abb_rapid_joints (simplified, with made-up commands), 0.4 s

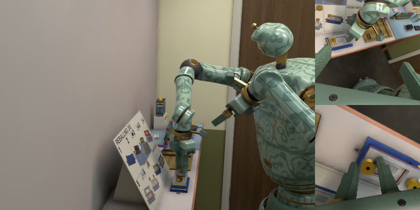R joints 121 4 -124 87 -90 69 -143, 527 -6 764, 0 0 -100, -30 95 0, 29. L joints 64 65 -16 132 -95 89 -12, 438 181 1025, 24 -76 -60, -79 -52 34, 110. Torso joints 174. Camera 911 1238 1307, -22 -95 -22, -98 22 2
T_ROB_R: MoveAbsJ [121.4,3.9,-124.3,87.4,-90.1,69.1,-142.9], v10, fine, tool0;
T_ROB_R: g_MoveTo 28.7;
T_ROB_L: MoveAbsJ [63.7,64.5,-15.7,131.8,-95.0,88.8,-12.2], v10, fine, tool0;
T_ROB_L: g_MoveTo 110.0;
Set_torso [174.3];

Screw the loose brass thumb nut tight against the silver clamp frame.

T_ROB_R: MoveAbsJ [121.3,4.0,-124.1,87.4,-90.2,69.3,-163.4], v10, fine, tool0;
T_ROB_R: g_MoveTo 19.7;
T_ROB_L: MoveAbsJ [63.8,64.5,-15.7,131.8,-95.0,88.8,-12.2], v10, fine, tool0;
